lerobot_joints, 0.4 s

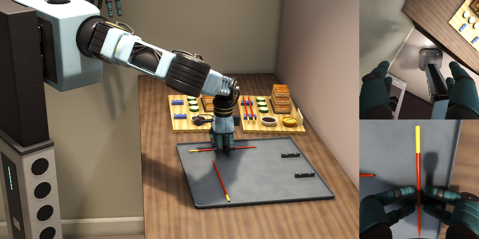R joints 62 85 -90 113 76 -66 -28, 368 -390 -4, 0 -1 -100, 51 86 -1, 12, tips 19 -14 109, 19 14 109, -19 15 109, -19 -15 109. L joints 148 59 -117 121 -54 97 -33, 348 218 335, 0 0 -100, 0 -100 0, 112, tips 19 66 131, 19 -66 131, -19 -66 131, -19 66 131. Torso joints 732. Base. Camera -676 -1403 789, 59 69 -43, 76 -65 2
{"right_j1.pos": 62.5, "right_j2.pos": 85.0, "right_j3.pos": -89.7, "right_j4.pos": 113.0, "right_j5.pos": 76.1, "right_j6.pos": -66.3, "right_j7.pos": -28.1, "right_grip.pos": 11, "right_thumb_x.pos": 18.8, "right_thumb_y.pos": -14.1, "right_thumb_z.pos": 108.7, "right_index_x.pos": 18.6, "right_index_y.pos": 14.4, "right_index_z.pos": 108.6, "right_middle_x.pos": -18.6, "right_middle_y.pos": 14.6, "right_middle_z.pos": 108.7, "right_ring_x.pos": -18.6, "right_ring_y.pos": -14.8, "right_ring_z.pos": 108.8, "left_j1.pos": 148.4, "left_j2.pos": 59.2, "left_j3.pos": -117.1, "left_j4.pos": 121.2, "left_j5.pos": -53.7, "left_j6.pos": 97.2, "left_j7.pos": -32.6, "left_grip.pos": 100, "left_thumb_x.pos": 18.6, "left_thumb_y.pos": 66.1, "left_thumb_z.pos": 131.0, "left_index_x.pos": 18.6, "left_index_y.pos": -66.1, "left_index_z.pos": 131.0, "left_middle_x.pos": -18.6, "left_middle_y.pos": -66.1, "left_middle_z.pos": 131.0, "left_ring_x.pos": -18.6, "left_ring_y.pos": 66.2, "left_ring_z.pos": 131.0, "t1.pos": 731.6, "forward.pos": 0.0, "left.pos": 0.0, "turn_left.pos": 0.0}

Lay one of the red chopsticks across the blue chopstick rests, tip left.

{"right_j1.pos": 62.6, "right_j2.pos": 85.3, "right_j3.pos": -89.6, "right_j4.pos": 113.3, "right_j5.pos": 76.1, "right_j6.pos": -66.5, "right_j7.pos": -28.1, "right_grip.pos": 0, "right_thumb_x.pos": 18.8, "right_thumb_y.pos": -5.3, "right_thumb_z.pos": 108.6, "right_index_x.pos": 18.6, "right_index_y.pos": 5.9, "right_index_z.pos": 108.6, "right_middle_x.pos": -18.6, "right_middle_y.pos": 6.0, "right_middle_z.pos": 108.7, "right_ring_x.pos": -18.6, "right_ring_y.pos": -6.3, "right_ring_z.pos": 108.8, "left_j1.pos": 148.5, "left_j2.pos": 59.2, "left_j3.pos": -117.1, "left_j4.pos": 121.2, "left_j5.pos": -53.6, "left_j6.pos": 97.3, "left_j7.pos": -32.6, "left_grip.pos": 100, "left_thumb_x.pos": 18.6, "left_thumb_y.pos": 66.1, "left_thumb_z.pos": 131.0, "left_index_x.pos": 18.6, "left_index_y.pos": -66.1, "left_index_z.pos": 131.0, "left_middle_x.pos": -18.6, "left_middle_y.pos": -66.1, "left_middle_z.pos": 131.0, "left_ring_x.pos": -18.6, "left_ring_y.pos": 66.2, "left_ring_z.pos": 131.0, "t1.pos": 731.5, "forward.pos": 0.0, "left.pos": 0.1, "turn_left.pos": 0.0}
